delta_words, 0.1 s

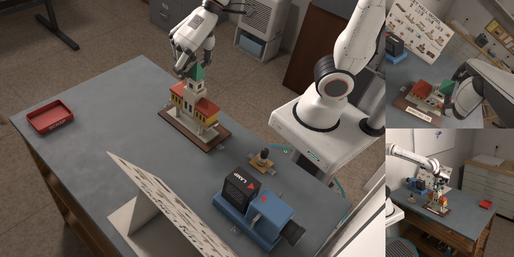R 37 626 807, 0 100 -1, -72 -1 -69, 21, tips 24 37 154, 24 95 156, 9 63 89, -14 60 80, -31 59 73. Camera 849, 4 73 68, 100 -6 0

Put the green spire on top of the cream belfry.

R right 1 down 3 tipright 1 close 15t501508498i501493498m500500500r500500500l501499500
